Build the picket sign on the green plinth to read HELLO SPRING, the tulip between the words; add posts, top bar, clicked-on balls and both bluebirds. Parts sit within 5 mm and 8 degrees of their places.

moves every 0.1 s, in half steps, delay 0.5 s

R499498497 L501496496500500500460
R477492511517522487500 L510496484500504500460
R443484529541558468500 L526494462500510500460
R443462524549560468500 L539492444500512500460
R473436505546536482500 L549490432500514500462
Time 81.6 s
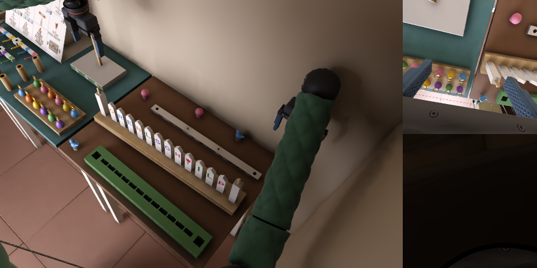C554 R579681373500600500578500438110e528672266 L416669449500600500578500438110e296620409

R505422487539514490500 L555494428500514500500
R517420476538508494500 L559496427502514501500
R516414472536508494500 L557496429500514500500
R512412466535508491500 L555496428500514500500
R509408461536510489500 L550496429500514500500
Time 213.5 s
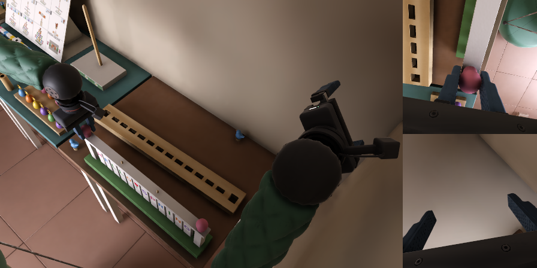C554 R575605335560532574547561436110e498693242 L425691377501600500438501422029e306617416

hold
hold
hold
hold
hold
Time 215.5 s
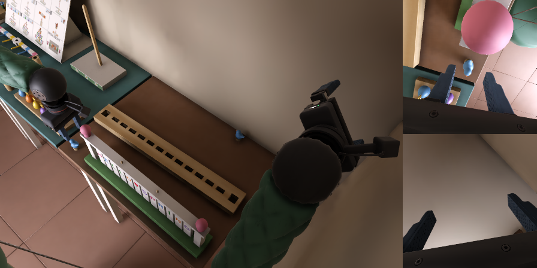C554 R575605336560532574547561436110e498693241 L407706386501600500450500414044e290612409

hold
L501502498
L501532498e517512506
L503564499500502500500e527530503
L504572499
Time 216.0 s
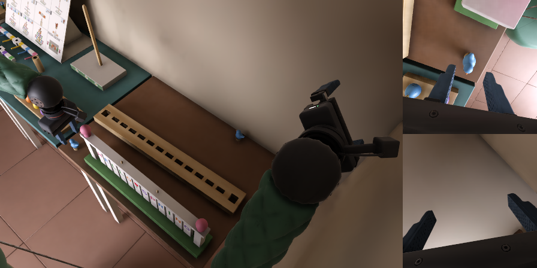C554 R575605336560532574547561436110e498693241 L403712388500600500452500412044e287612408

L501560498
L501534496500500500500
hold
hold
L499496497500500500460
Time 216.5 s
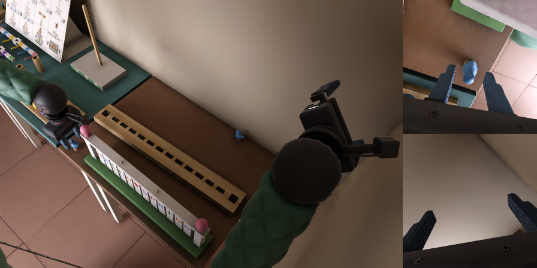C554 R575605335560532574547561436110e498693242 L404722388500600500451500413044e290615408

L501498498500500500460
L501498498500500500460
L501496498500500500476
hold
hold
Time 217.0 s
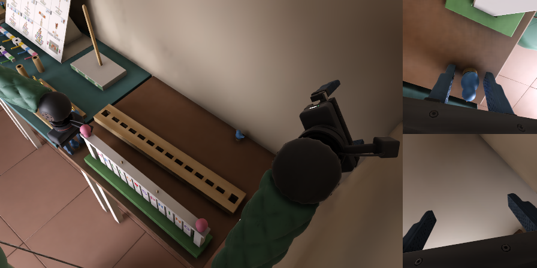C554 R575605335560532574547561436110e498693242 L404728388500600499451500413044e292619407

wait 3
L501460496502464501500
L501420496502426501500
L503398492500414500500
L508390490500412500500
L515388488500414500500e495478507
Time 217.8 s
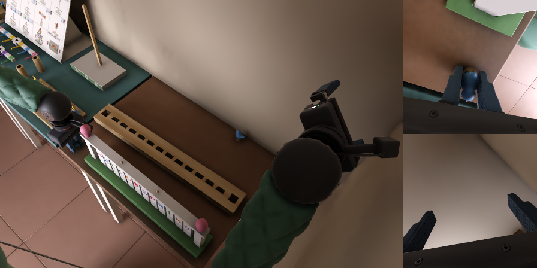C554 R575605336560532574547561436110e498693242 L404728388500600499451499413022e292619407

L522386485500412500500e504482512
L531392479498412499500e517496512
L537398473497412501500e531510515
L554406462499412502500
L568422452500412500500
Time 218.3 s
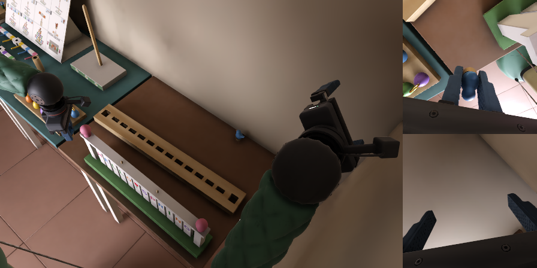C554 R574605335560532574547561436110e498693241 L405702386500600500526500403022e286613407

L581448444500412500500
L592474437500410500500
L592498437500414500500e622598496
L593514435500412500500e620602483
L588526435500412500500e614602466
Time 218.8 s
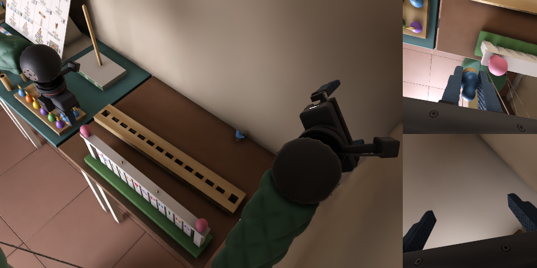C554 R575605336560532574547561436110e498693242 L417677378500600500588500453022e296618411

L586530437500412500500e606602452
L574526445501410498500e591592445
L554516462503418499500
L529508478500450500500
L509500493500482500500
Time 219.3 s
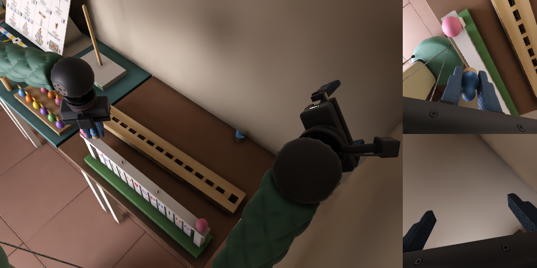C554 R575605336560532574547561436110e498693242 L442677362500600499594501533022e327645408

L498498499
hold
hold
hold
hold
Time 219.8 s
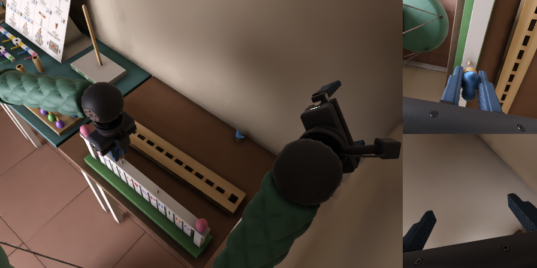C554 R575605335560532574547561436110e498693242 L455681354500600499562501578022e342661397

L498500499
hold
L496498499
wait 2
L499520497502502501500
L497542497504504501500
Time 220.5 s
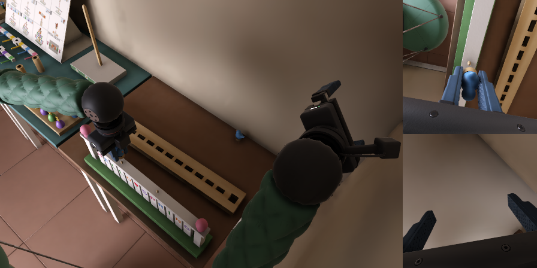C554 R575605335560532574547561436110e498693242 L455682354500600500562500578022e342661397

L497544497
L498532499
L498518499
hold
L499498497
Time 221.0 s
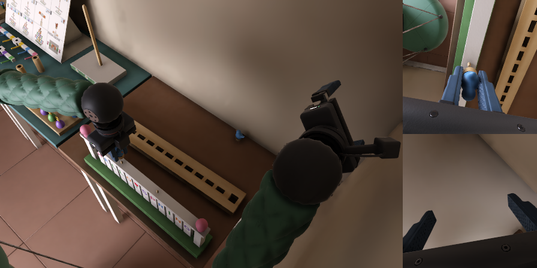C554 R575605335560532574547561436110e498693242 L454683354500600500562500578022e341661397

hold
L499498497500500500522
hold
hold
hold
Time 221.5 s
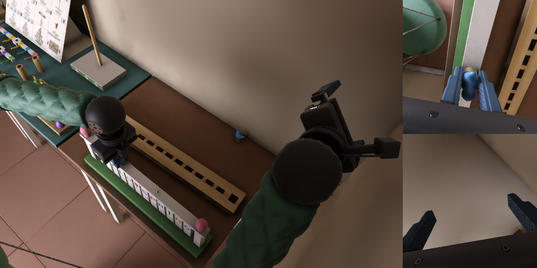C554 R575605335560532574547561436110e498693242 L454691354499600501563500577022e339663395

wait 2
L501468498e512488513
L503436499e525484519
L515414505e543484523
L533410516500500500492e561484526
L562432530503502499500e574482524
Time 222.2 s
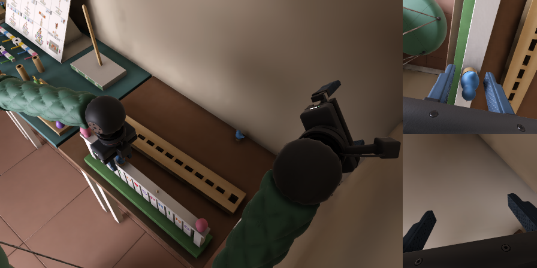C554 R575605335560532574547561436110e498693242 L454691354499600501563500577044e339663395

L585464542506502496500e580484519
L597492549506502494500e573486515
L599512549507502492500e567488509
L595524548510502491500e560490504
L591532549510502491500e556492503
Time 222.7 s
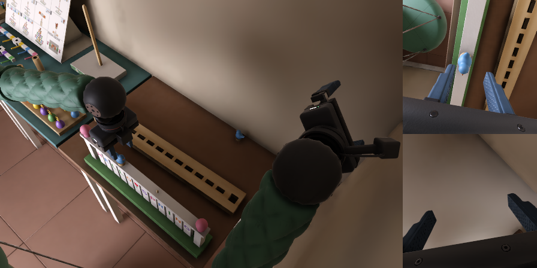C554 R575605335560532574547561436110e498693242 L457675356500600501563499577044e347659399

L591538549510504491500e555494500
L590542546510504491500e554496496
L589546548510502491500e554496491
L588550546508502490500e555498489
L590552546508502490500e557498488
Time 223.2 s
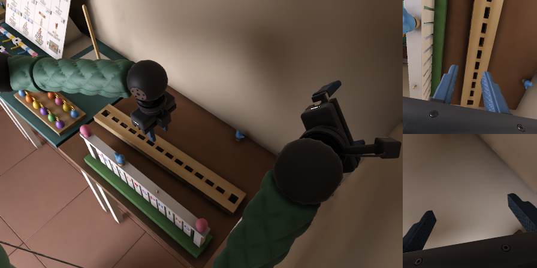C554 R575606335560532574547561436110e498693242 L486675370506600508565490576036e369655403

L585552547510502491500e558498486
L586556545510504491500e559500482
L584558544510504491500e560500481
L583558546510502491500e563500477
L580556543508502490500e562498475
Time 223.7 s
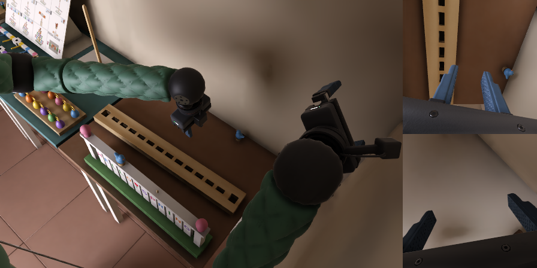C554 R575606335560532574547561436110e498693242 L510688383513598515566481573036e383654401

L564550535508504490500e550500477
L548540527510504491500e539500480
L523520514
hold
L496498499501500498500
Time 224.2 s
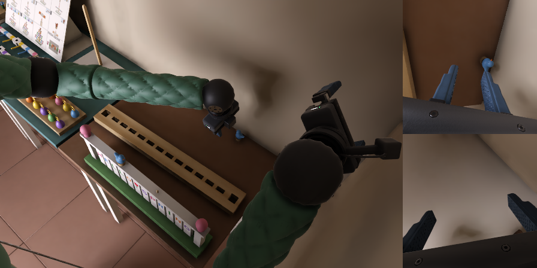C554 R575606335560532574547561436110e498693242 L534703395520596522566471570036e399654396

hold
hold
hold
L507532509
L517566519501498498500
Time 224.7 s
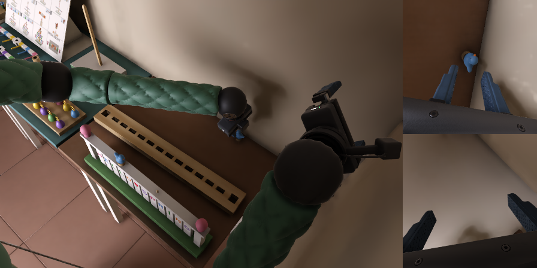C554 R575606335560532574547561436110e498693242 L543710400524594526565465567036e403654394

L517572519e533510473
L513558517e533502480
L507530511e524500487
hold
hold
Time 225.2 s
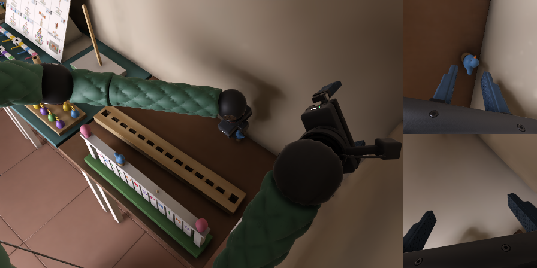C554 R575606335560532574547561436110e498693242 L545718402525593526565464567036e405656391

L498494499500500500464
hold
hold
hold
hold
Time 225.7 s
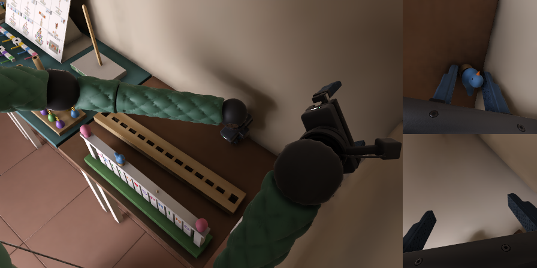C554 R575605335560532574547561436110e498693242 L547726404525593526564464567036e408656389

hold
hold
hold
L496496501
hold
hold
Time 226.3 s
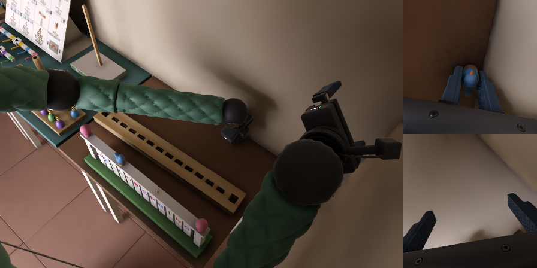C554 R575606335560532574547561436110e498693242 L548726404525593526564464567023e408656389

hold
L488478485497526501500
L477460469497552503500
L462454457496562505500e462476542
L453454446496564505500e462474542
L450456442498562506500e465474539
L452458443497562508500
L450460442497562508500
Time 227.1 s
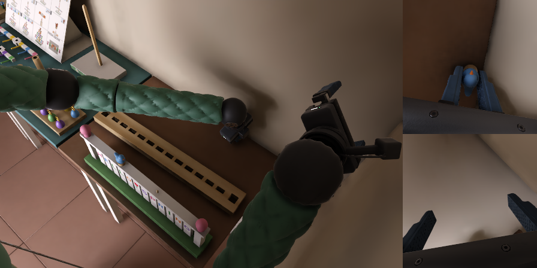C554 R575606335560532574547561436110e498693242 L546723403527594522573465559023e404655392

L448462442498562506500
L448462442500562506500e483468530
L446460441502562507500
L444462442502564507500
L445462440502564507500
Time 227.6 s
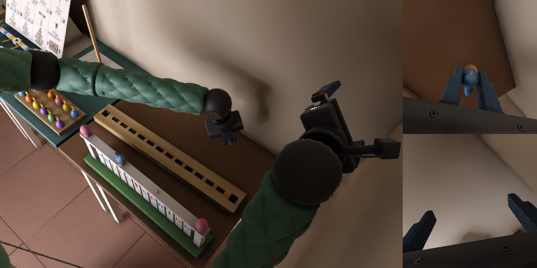C554 R575605335560532574547561436110e498693241 L534712388530595503595470508023e392648403

L444464442502562507500
L446464443502562505500e501466522
L446464443502562505500e505464521
L443462444504564506500
L441464444505564504500
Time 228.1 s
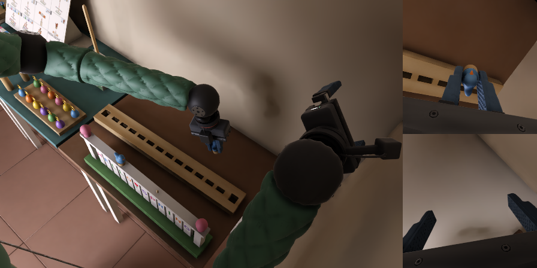C554 R575606335560532574547561436110e498693241 L522703374523597490588475459023e387642410

L444464442506564502500
L444466442506564502500
L445464445506564502500
L443464444506564502500e519464513
L445466445506562502500e523464512
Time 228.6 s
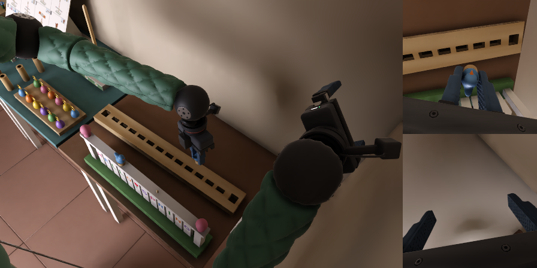C554 R575606335560532574547561436110e498693241 L508694359511598484552481416023e385633416

L449468446506562500500e522468510
L450470449507562498500
L459476460505562498500
L469486472504558499500
L483492483503536499500
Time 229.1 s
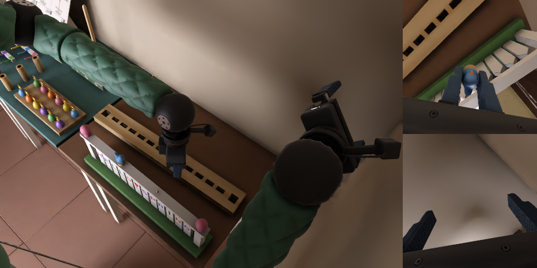C554 R575605335560532574547561436110e498693242 L492684343500599487490487401023e389623420

hold
L496498499500502500500
hold
hold
L497500501508510490500
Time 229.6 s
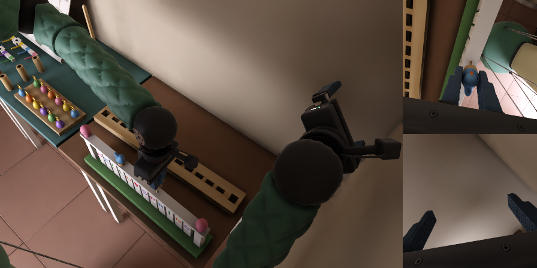C554 R575605335560532574547561436110e498693242 L482679332496600494439493421023e393617422

L497502503514520484500
L495500502510514489500
hold
L498498499
hold
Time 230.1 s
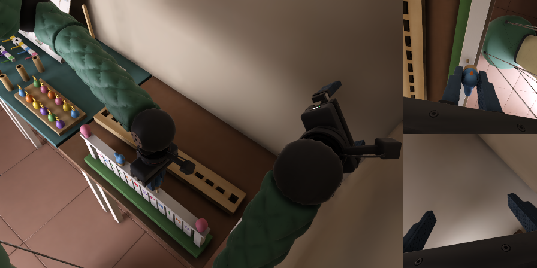C554 R575606335560532574547561436110e498693242 L481679332496600495437494423023e393616422

hold
hold
L498522499501498498500
L498544499501496498500
L498546499501496498500
L498532499e498512495
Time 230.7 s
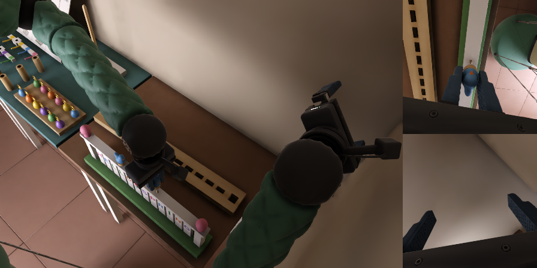C554 R575606335560532574547561436110e498693242 L481680332503600501431502428023e394615422

L498516499
hold
L496498499
hold
L496498499500500500515
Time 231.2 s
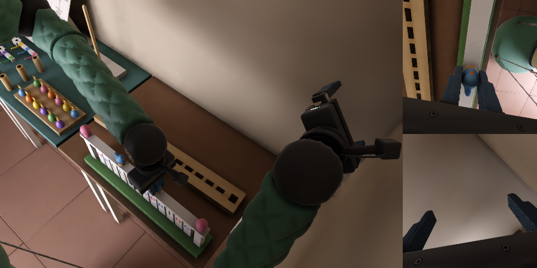C554 R575605335560532574547561436110e498693242 L482688332504600501432503426023e392619421

hold
hold
hold
hold
hold
L496468499
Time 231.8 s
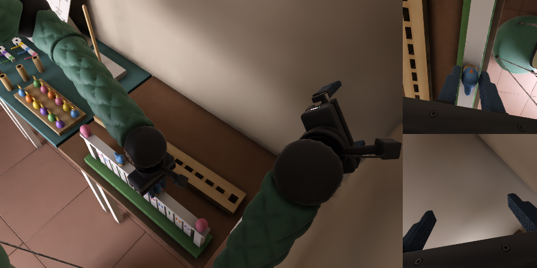C554 R575605335560532574547561436110e498693242 L481690332504600501432503427037e392620421

L494438498500498500540
L491424501500482500540
L483426505499464502540
L475428510499444502521
L468432514499428502500e469496510
L462438518497420501500e461500510
L457440519497418501500e454504509
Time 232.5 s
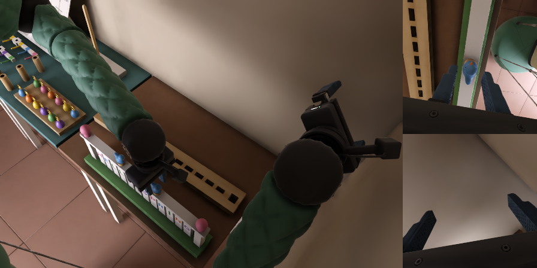C554 R575606335560532574547561436110e498693242 L481680332504600501436503423059e393616422

L455446518497418501500e453508507
L459450520497418501500e451508506
L465462515497420501500e459512503
L473474510497424501500e466514499
L485486505500454500500e482510498
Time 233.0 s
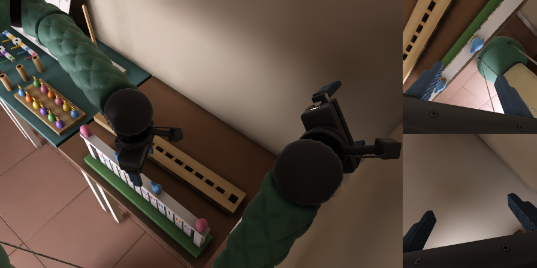C554 R575606335560532574547561436110e498693242 L472662336501600501496501400080e384616424

L496494501500484500500
L499498497
hold
hold
hold
